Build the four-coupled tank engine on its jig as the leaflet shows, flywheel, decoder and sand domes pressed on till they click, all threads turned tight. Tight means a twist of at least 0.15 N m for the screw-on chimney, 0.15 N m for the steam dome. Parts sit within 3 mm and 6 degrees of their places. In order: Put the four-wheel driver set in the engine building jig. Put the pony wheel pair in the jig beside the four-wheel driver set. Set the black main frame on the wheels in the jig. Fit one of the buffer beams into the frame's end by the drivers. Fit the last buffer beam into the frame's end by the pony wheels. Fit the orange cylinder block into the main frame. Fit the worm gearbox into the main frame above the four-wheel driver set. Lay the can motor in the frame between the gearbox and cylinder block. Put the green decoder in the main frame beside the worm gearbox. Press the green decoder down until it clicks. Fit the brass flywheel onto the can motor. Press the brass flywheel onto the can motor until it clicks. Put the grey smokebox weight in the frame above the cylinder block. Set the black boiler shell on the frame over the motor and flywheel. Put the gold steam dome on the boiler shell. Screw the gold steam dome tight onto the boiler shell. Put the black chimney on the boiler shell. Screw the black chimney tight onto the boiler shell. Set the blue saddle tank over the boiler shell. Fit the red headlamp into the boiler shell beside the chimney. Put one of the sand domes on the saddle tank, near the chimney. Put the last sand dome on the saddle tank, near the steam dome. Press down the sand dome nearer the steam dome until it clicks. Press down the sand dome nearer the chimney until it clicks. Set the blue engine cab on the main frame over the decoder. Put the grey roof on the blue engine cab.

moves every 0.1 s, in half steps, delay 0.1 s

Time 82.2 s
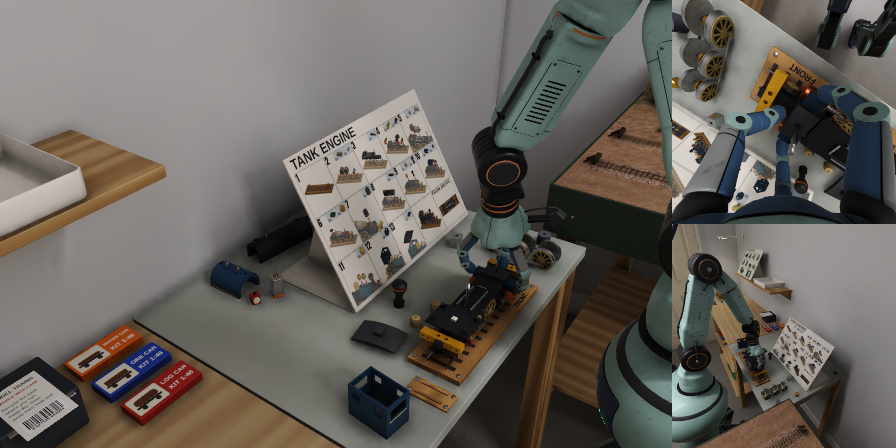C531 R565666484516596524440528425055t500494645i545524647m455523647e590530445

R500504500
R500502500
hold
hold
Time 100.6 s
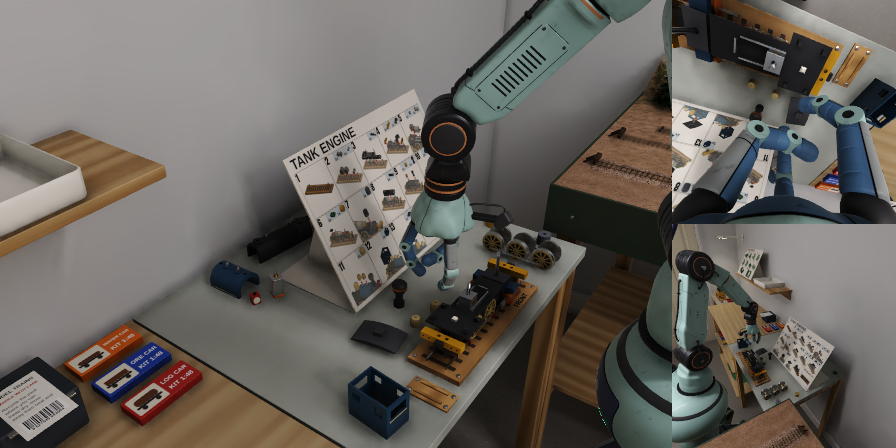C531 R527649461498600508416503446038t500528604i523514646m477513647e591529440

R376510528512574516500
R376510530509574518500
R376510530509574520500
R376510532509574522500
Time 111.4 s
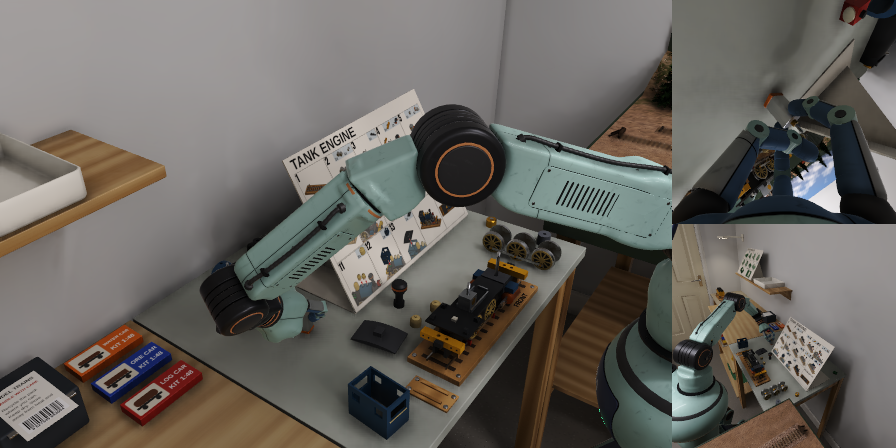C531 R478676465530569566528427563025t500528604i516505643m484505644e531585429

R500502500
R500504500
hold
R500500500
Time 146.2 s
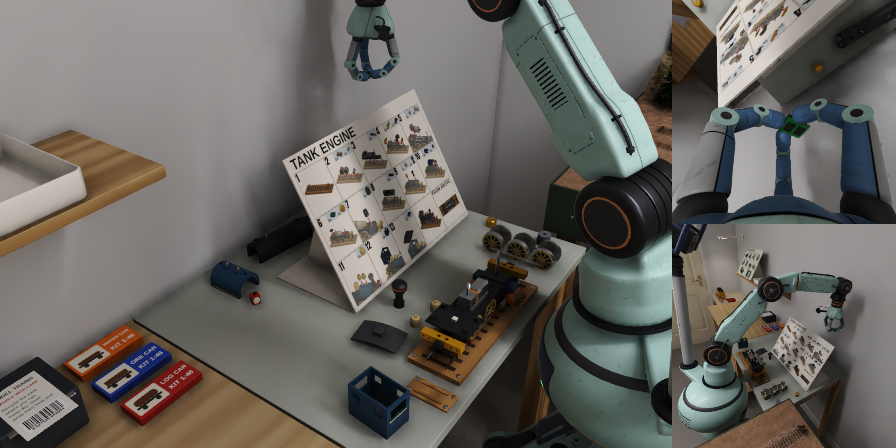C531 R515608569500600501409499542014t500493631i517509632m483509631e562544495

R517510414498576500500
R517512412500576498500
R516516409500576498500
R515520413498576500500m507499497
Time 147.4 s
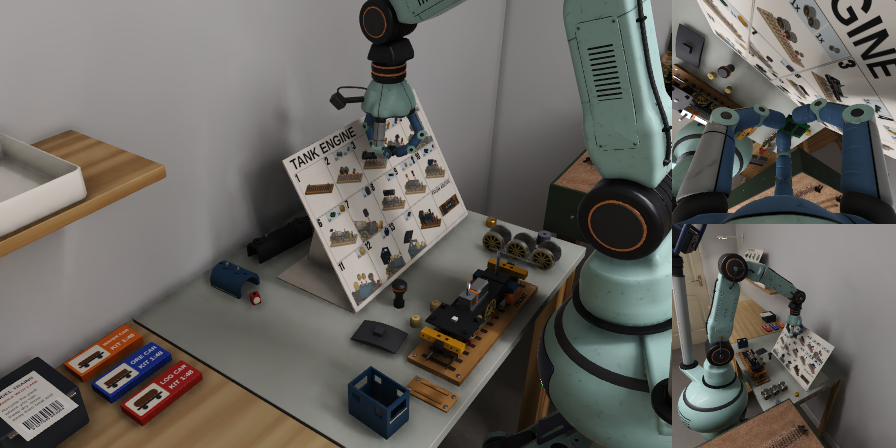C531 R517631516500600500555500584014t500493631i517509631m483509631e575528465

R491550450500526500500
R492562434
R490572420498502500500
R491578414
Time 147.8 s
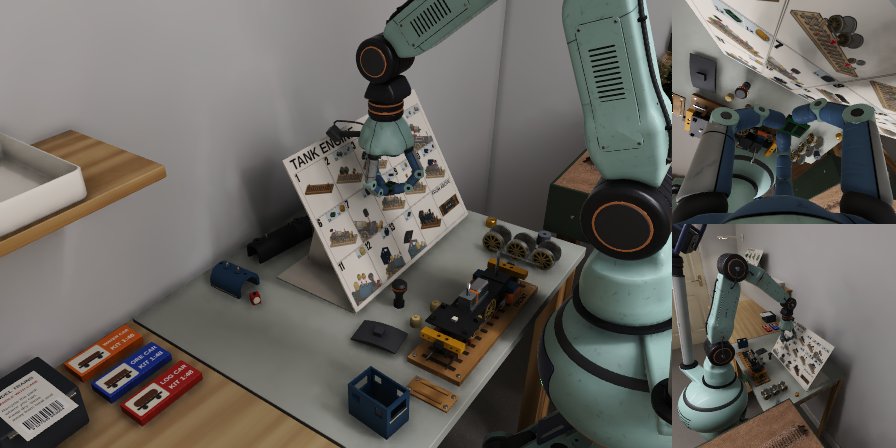C531 R515643504500600500561499579014t500493631i517509631m483509631e573529464

R492576418
R495568426i493499497
R497550441500500502500m507498496
R498534457
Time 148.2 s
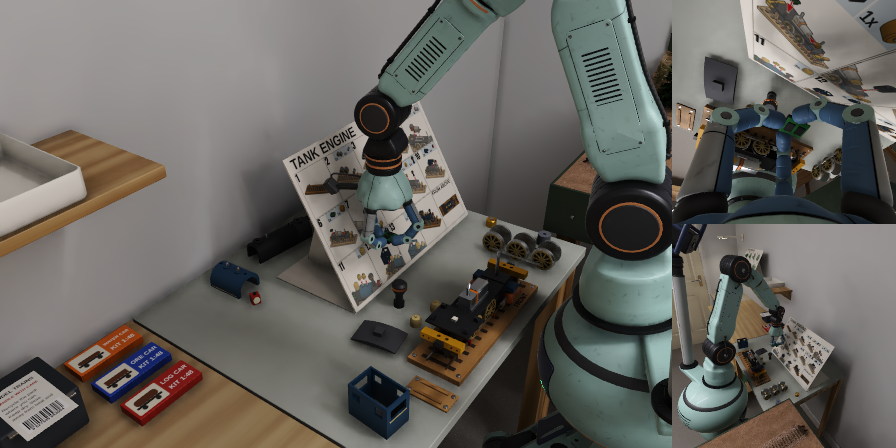C531 R514658487500600500562499579014t500493631i517509631m483509631e567531463

R500520476
hold
hold
hold
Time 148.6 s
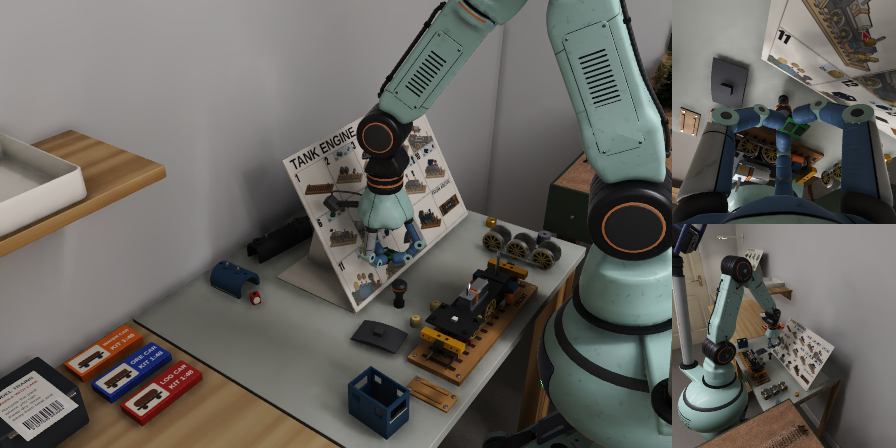C531 R514661484500600500562500579014t500493631i517509631m484509631e566531463

B495500500
B483501500
B468503500
B457503500
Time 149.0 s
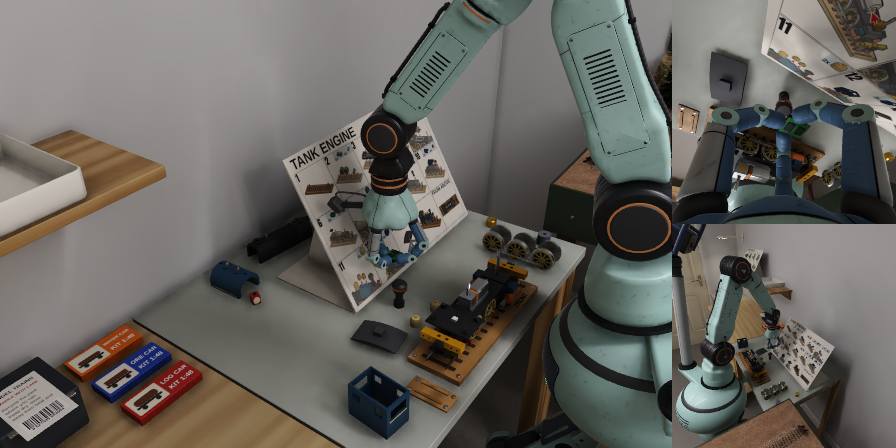C531 R519661482500600500562500579014t500493631i517509631m484509631e572531461

B454503500
B462503500
B478502500
hold
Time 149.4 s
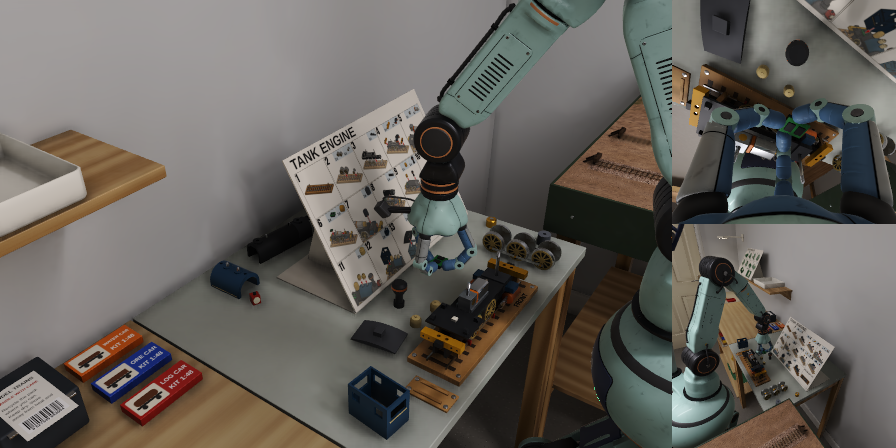C531 R536660476499600500562500579014t500493631i517509631m484509631e588531455

hold
R496502501
hold
hold
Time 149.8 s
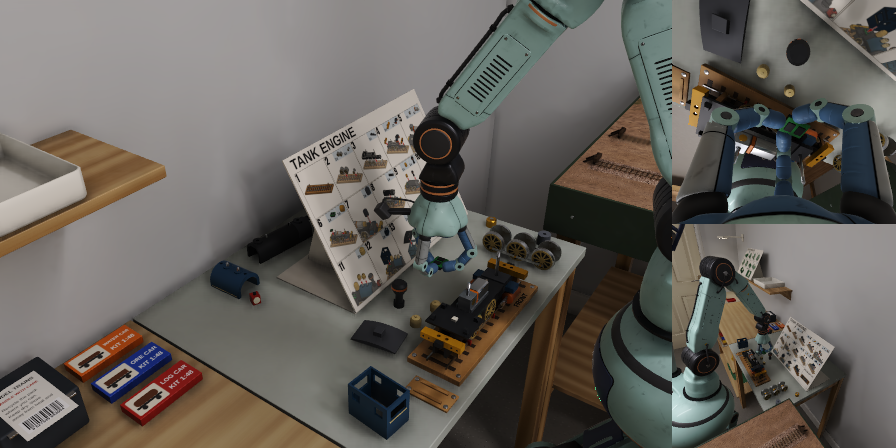C531 R535661477500600500562500579014t500493631i517509631m484509631e587531455

hold
Rt500501500
hold
hold
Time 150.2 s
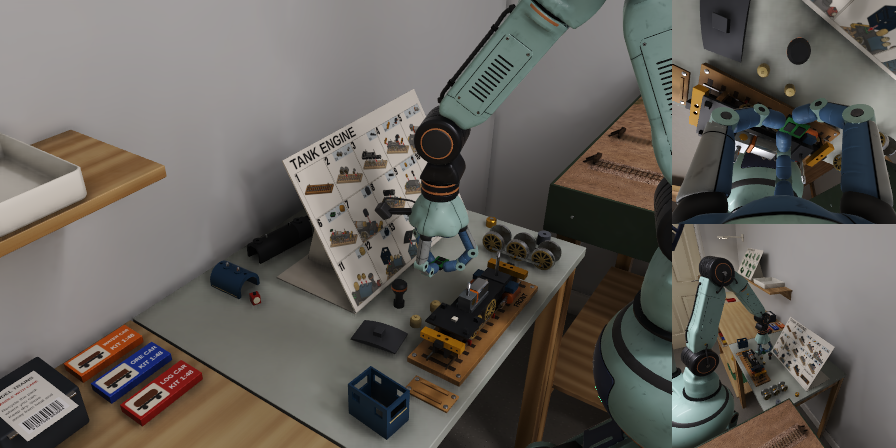C531 R535661477500600500562500579014t500493631i517509631m484509631e587531455

R500496484
R497488465t500502499
R489472454
R480458446
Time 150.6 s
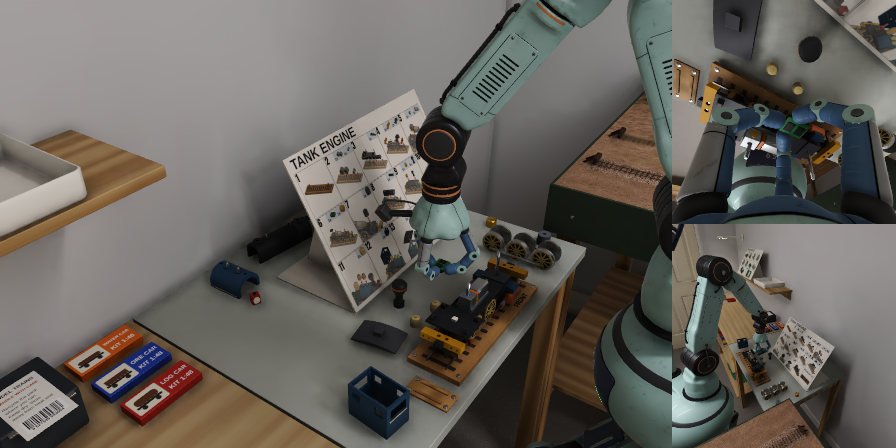C531 R534657470500600500562500579014t500493631i517509631m484509631e590530453

R483466439
R494484432500500502500
R510508433
R521524440
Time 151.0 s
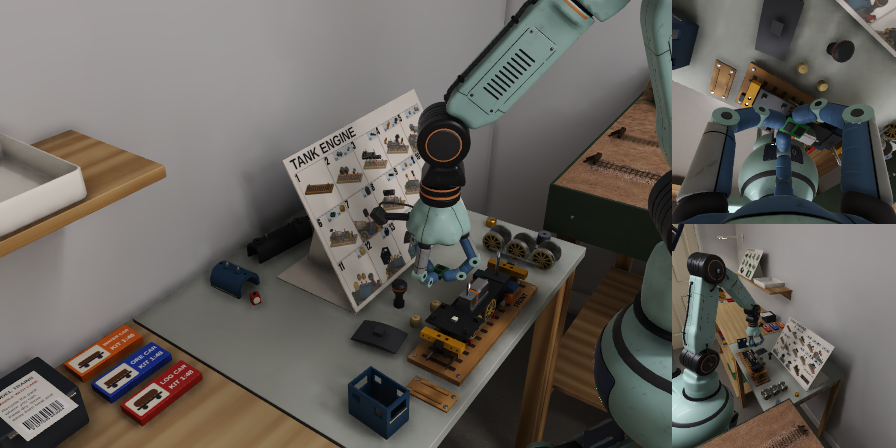C531 R532654456499600501562500579014t500493631i517509631m484509631e594529449

R527536455
R525540471
R514534486
R505526495500500500500
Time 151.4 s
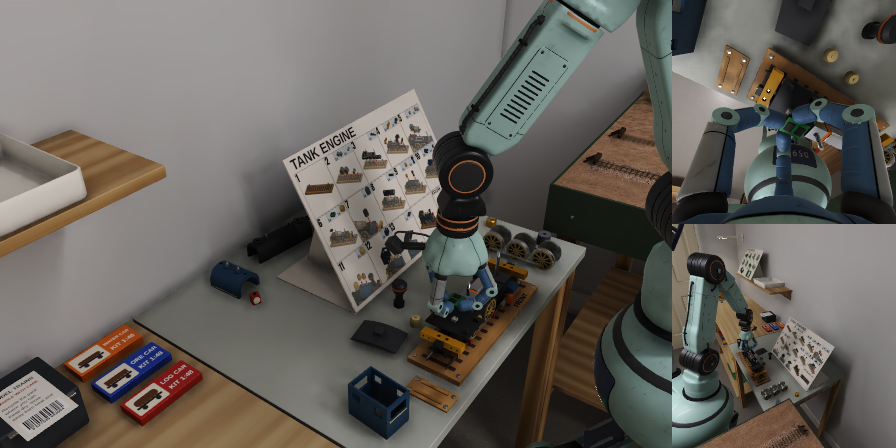C531 R537662449499600500562501579014t500493631i517509631m484509631e591530448

R500514498
R500504500
hold
hold
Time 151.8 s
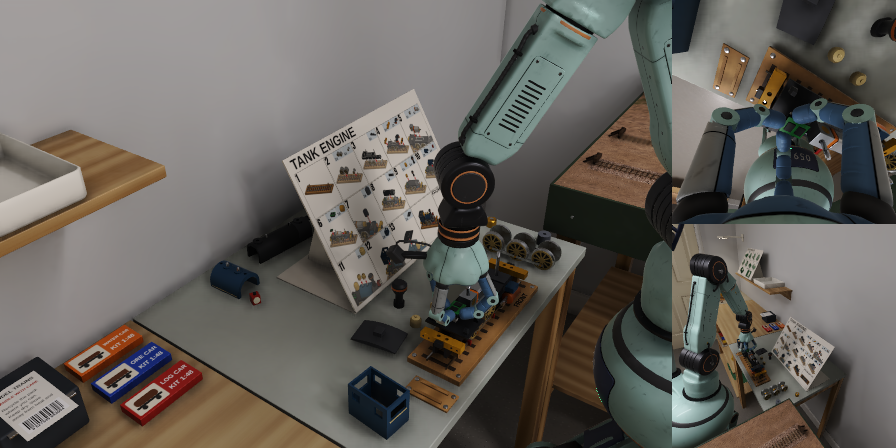C531 R537663449499600500562500579014t500493631i517509631m484509631e589530448

hold
R498502500500502500500
R496506497
R498508498500502500500
R500508500
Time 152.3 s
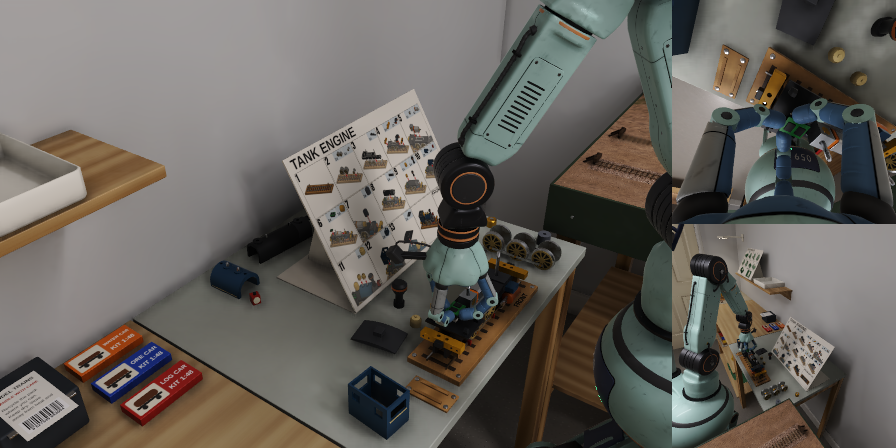C531 R537665448499600500563500578014t500493631i517509631m484509631e588531448

R500508500
R500508500
R500506500
R500506500
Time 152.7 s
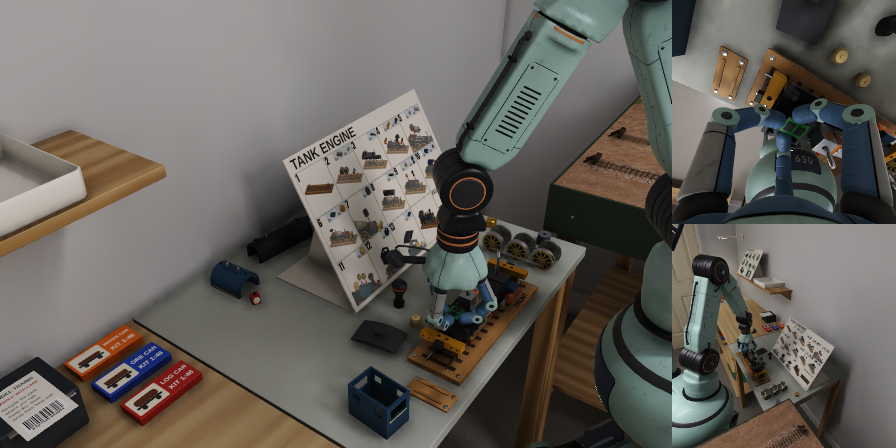C531 R537666448499600500563500578014t500493631i517509631m484509631e586531448

Rt500502498
R500502500i493499497
R500502500
Rt500501499
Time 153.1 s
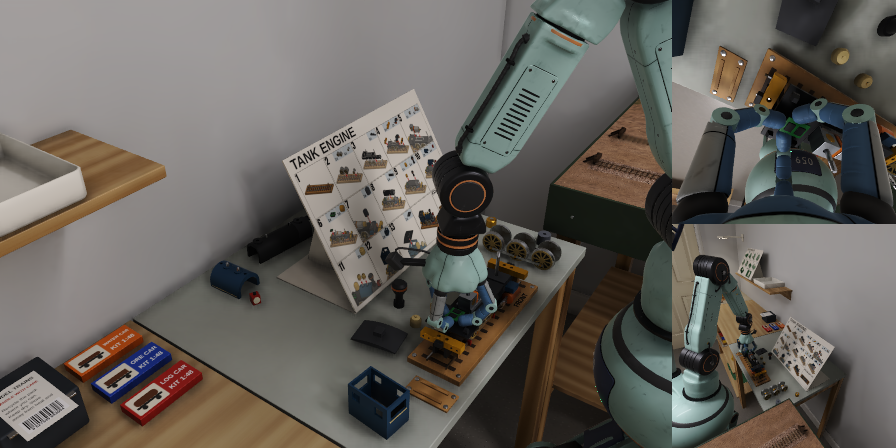C531 R537667448499600500563500578014t500493631i517510631m484509631e586531448

hold
hold
Rt500501500i496499499m503499499
Rt500501500i499500500m501500500
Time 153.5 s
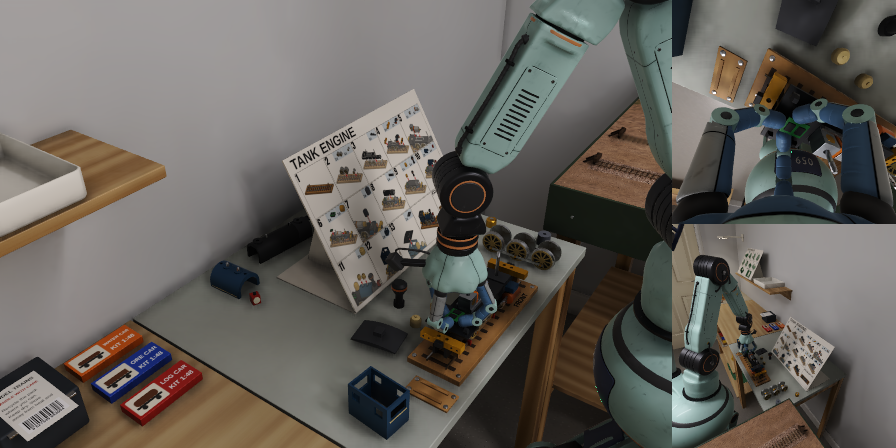C531 R537667448499600500563500578014t500493631i517510631m483509631e585532448

Rt500498500i502501500m498501500
Rt500496500i504502500m497502500
Rt500485501i507504500m493504500
Rt500486501i507504500m493505500
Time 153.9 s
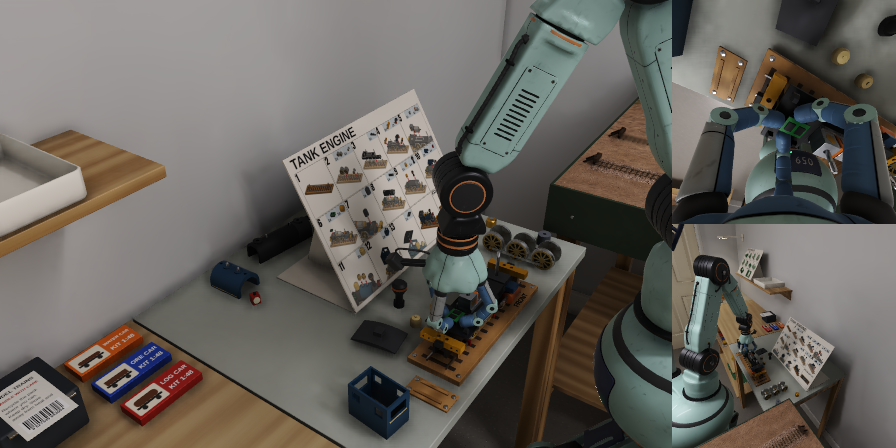C531 R537667448499600500563500578024t500487632i521512632m480511632e585532448

Ri502501501m498502501
Ri497498500m503499500
Ri496498500m504498500
hold
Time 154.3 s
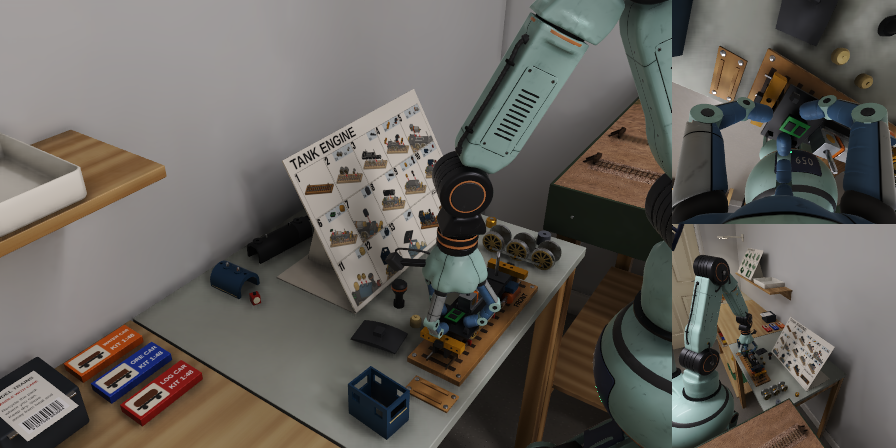C531 R537667448499600500563500578033t500477632i522513633m478513632e585532448

R500488500
R500470500m500500501
R504464501500490500500
R510472501502470498500
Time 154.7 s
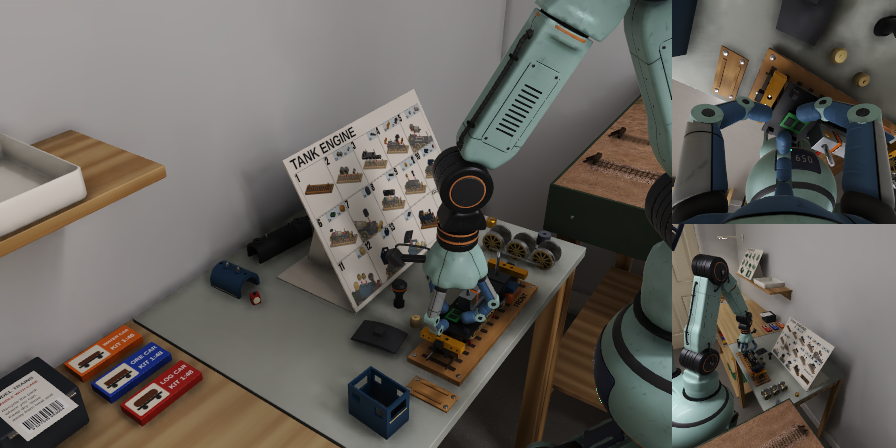C531 R537662448499600500561501580031t500477632i520512632m479512633e590530448

R516480502505450497500
R524482504505434495500
R531480507505426493500
R533480507503424490500
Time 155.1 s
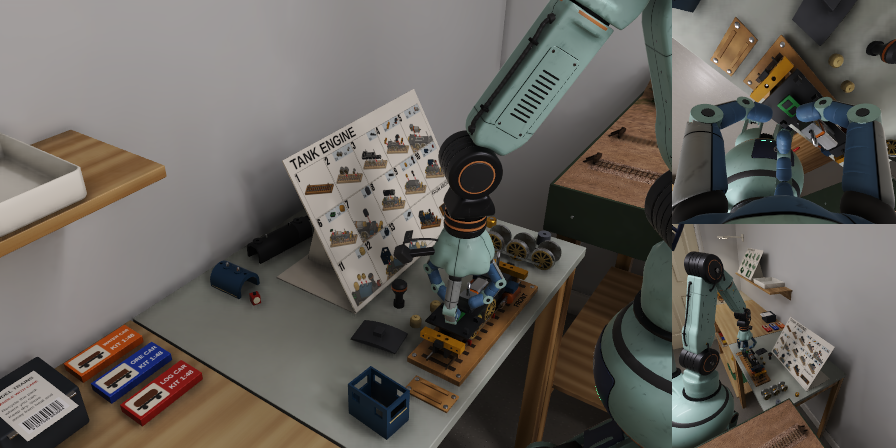C531 R541658449501600504526496597031t500477632i520512632m479512633e597527448

R529482510503424490500
R522484517503424490500
R519486519502424488500
R517486519500426488500
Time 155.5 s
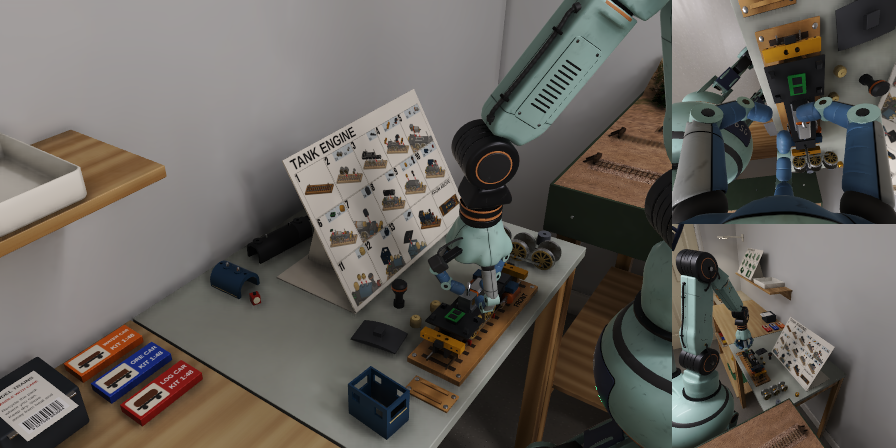C531 R548654453505600509461494592031t500477632i520512632m479512633e602526448

R514490516502430488500
R510496512502440488500
R505502507499456492500
R504512503499474496500
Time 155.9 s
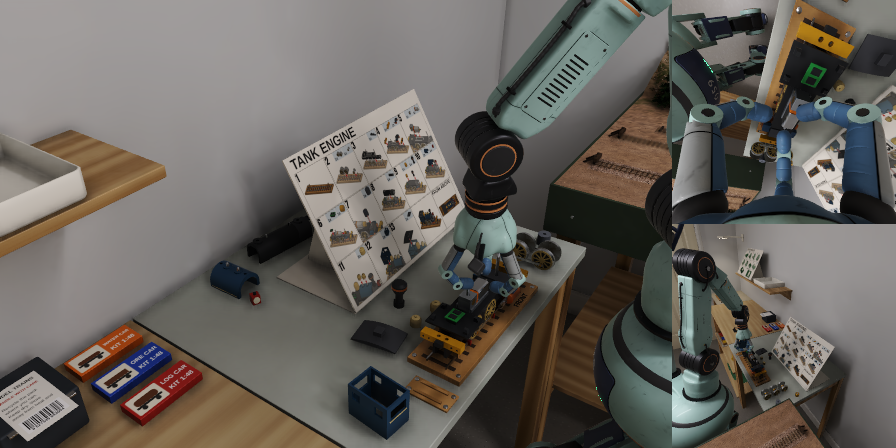C531 R550652455508599512427498568031t500477632i520512632m479512633e604526448

R502514500500488498500
hold
hold
hold
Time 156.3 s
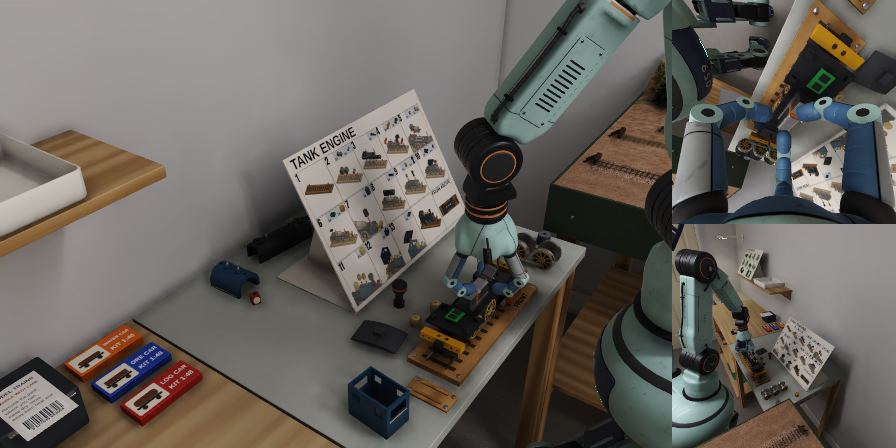C531 R550654455508599513422499562031t500477632i520512632m479512633e602526448

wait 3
Rt500490502i510506505m490506504
Rt500485509i518510513m482510513
Rt500477513i519511512m481511512
Rt500483511i514508508m486508508
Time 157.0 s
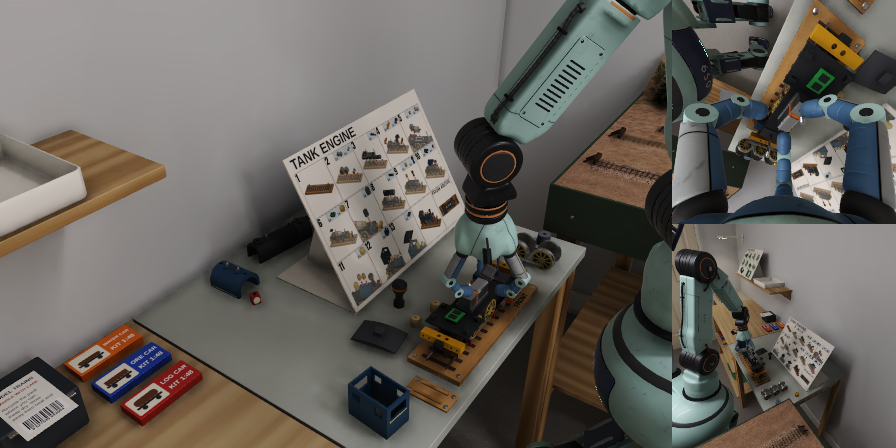C531 R550654455508599513422499562057t500466638i533519641m467519642e602526448

hold
hold
hold
Rt500499499
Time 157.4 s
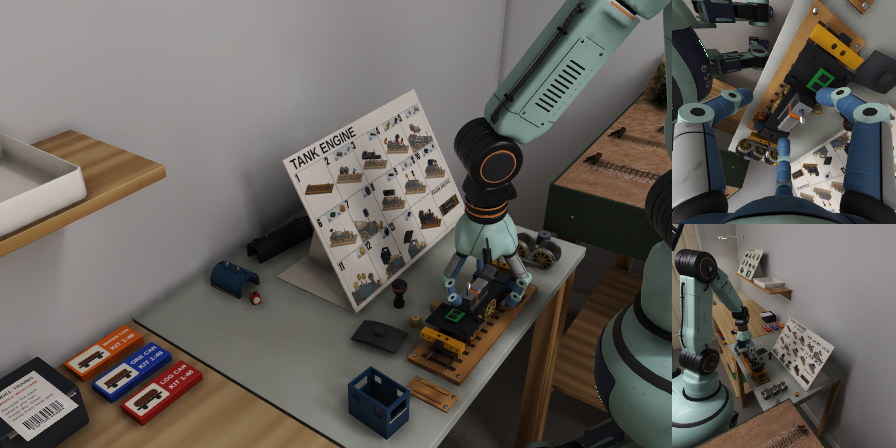C531 R550654455508599513422499562081t500452647i542524646m458524646e602526448

Rt500499500
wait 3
R500504500500500498500
R500510500
R500512500500500498500
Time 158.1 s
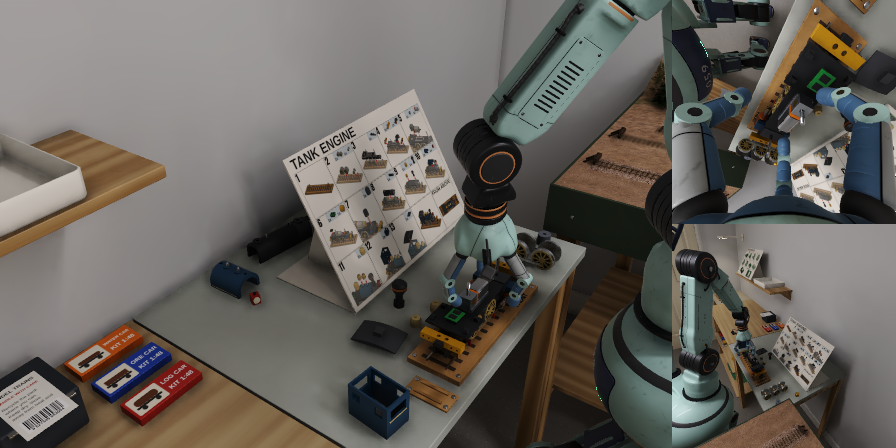C531 R550655455509599513422499562082t500451647i542524646m457525646e601527448

R500510500
R500510500
R500512500
R500510500
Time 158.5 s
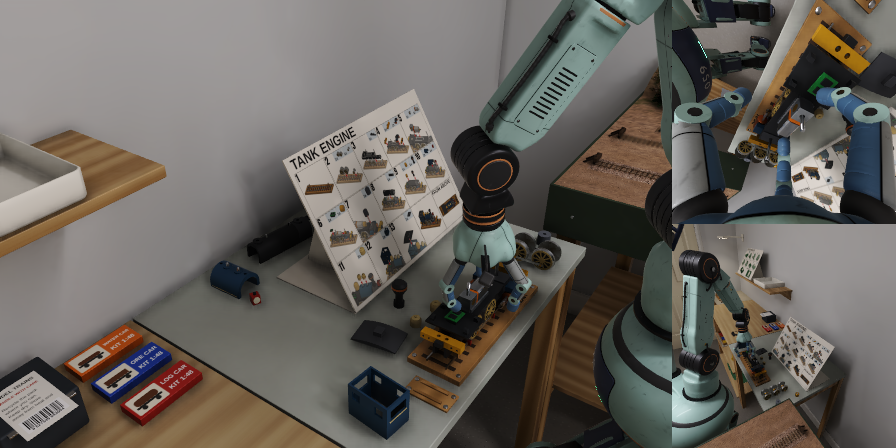C531 R550658455510599513422500562082t500451647i542524646m457525646e598527448

R500508500
R500508500
R500510500
R502512500
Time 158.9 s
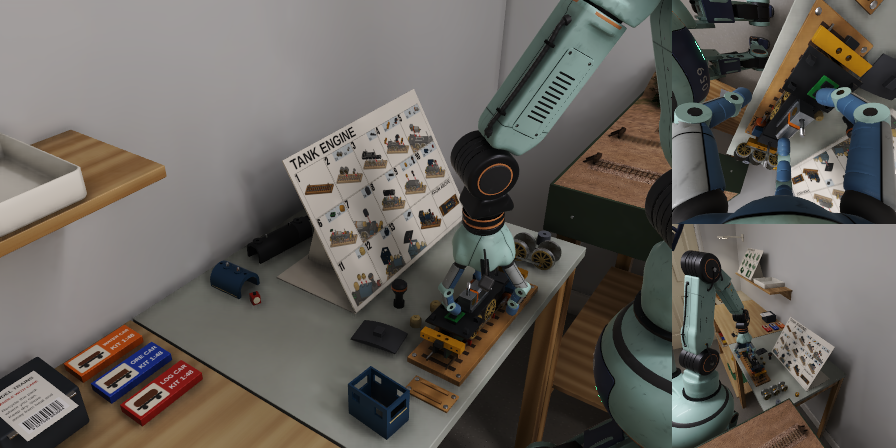C531 R550659455509599513422499562081t500451647i541524645m457525646e597527448

R502514502
R502516502i503501502
R502520500m501500501
R504522501499500496500i504502503
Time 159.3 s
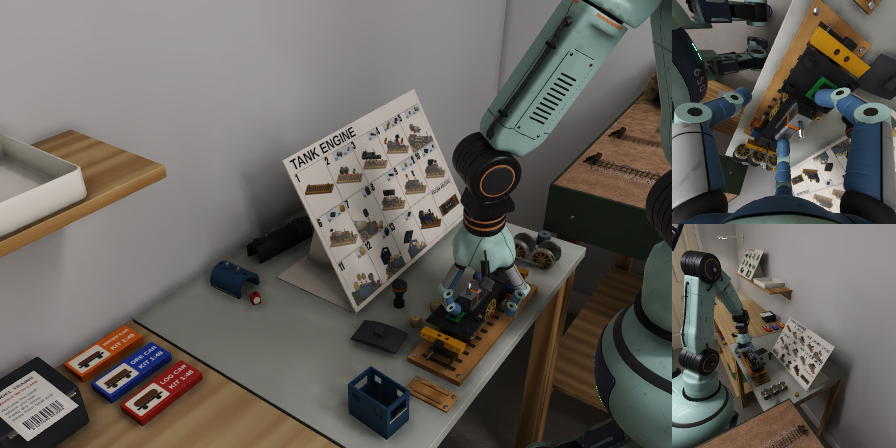C531 R550659455508599513422498562081t500451647i540523645m456524646e597527448

R504524503
R504526503i505502503m503500502
Ri506503503
Ri507503504m504501502
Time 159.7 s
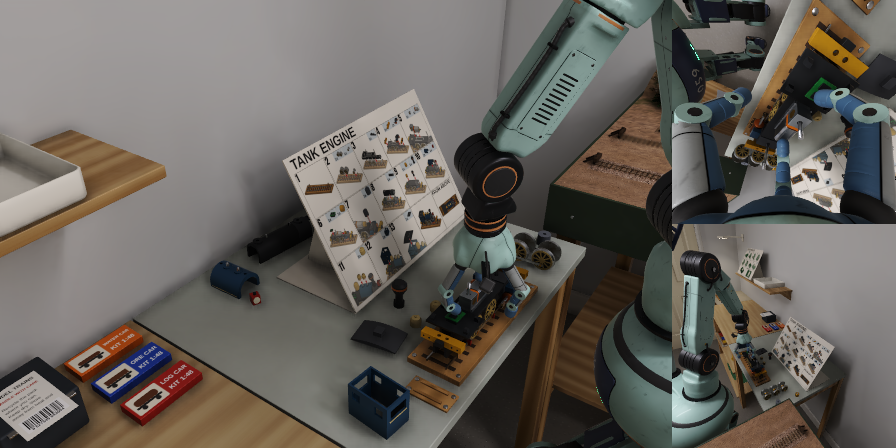C531 R550659455507599514422497562081t500451647i540523645m456524646e597527448

hold
Ri508504504m504501502
Ri509504503m505501502
hold
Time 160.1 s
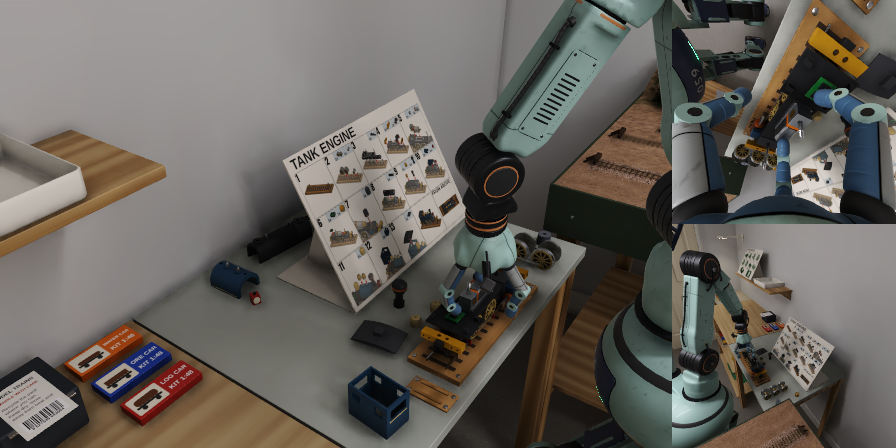C531 R550659455506599514422496562081t500451647i540523646m456524646e597527448

Ri510505503
R502528502i510505503
R502530502i511505503m505501502
R502532502
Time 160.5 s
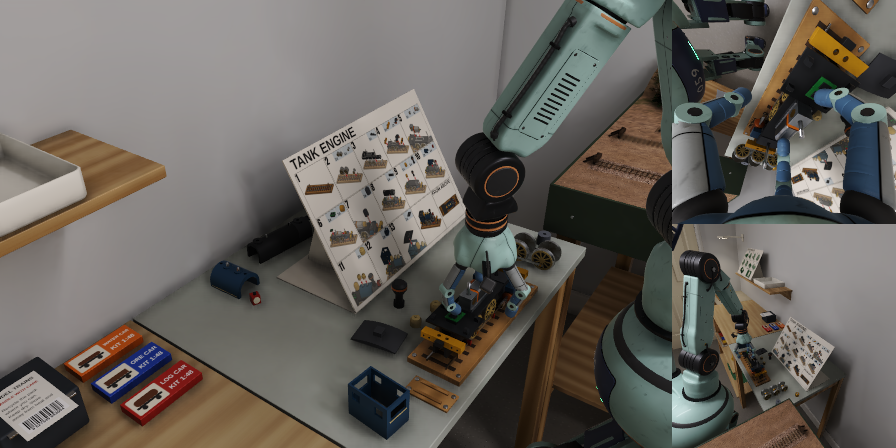C531 R550659455506599514422496562081t500451647i540523646m457525646e597527448

Ri512506503
Rm506501502
Ri512507502
Ri513507502
R502534502
Ri513507502
R502524502i514508502m506500503
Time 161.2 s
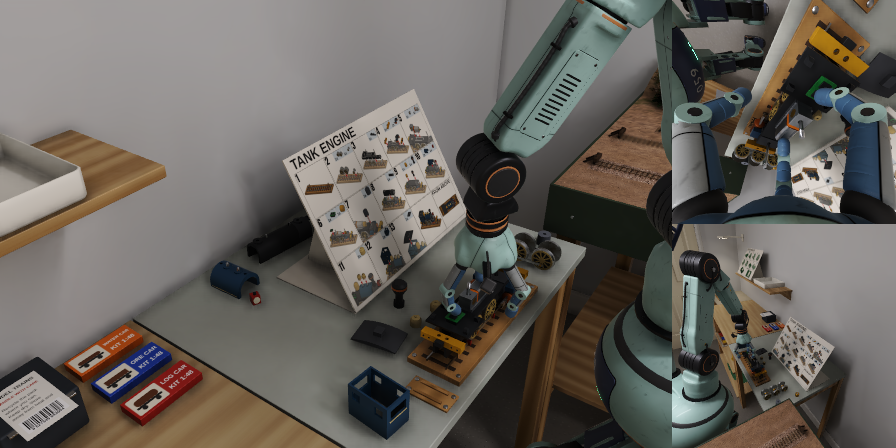C531 R550659455506599514422496562081t500451647i541523646m457525646e597527448

R502508502
R500486502i514508502m506500502
R498462500m504500501
R500448498i501500499m498499499
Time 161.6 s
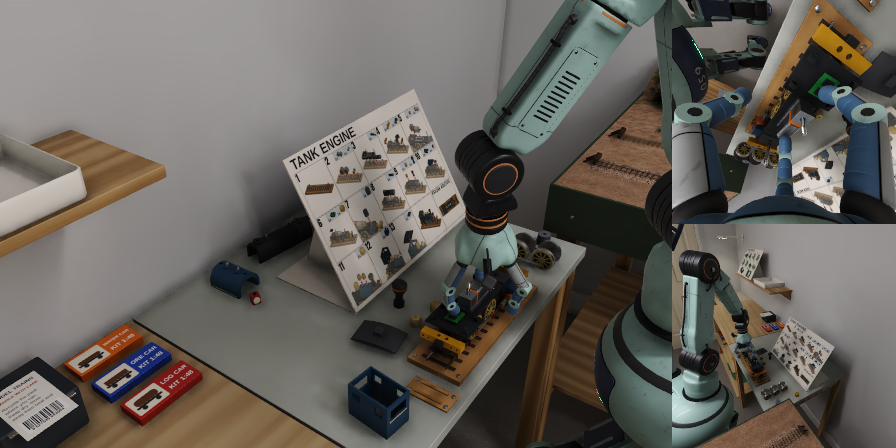C531 R550655456509599513422499562088t500451647i553531649m463525649e601527448

R502456498i491495498m496499498
R500474500i490494498m495500498
Ri493496499
R500498500
